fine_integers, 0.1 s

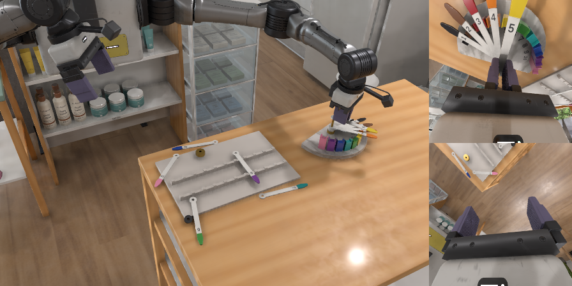R 526 -26 335, 13 31 -94, 88 -47 -3, 94. L 527 613 85, -8 2 -100, 50 -87 -6, 11. Base. Camera 1290 -50 768, -72 27 -64, 35 94 0
52642,-2585,33541,-25016,-14917,-4087,9400,52714,61295,8503,-29962,-8020,1137,1099,0,0,0

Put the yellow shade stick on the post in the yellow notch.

52639,-2589,33546,-25019,-14918,-4085,9400,52653,61144,7702,-29563,-7947,640,0,1,8,2
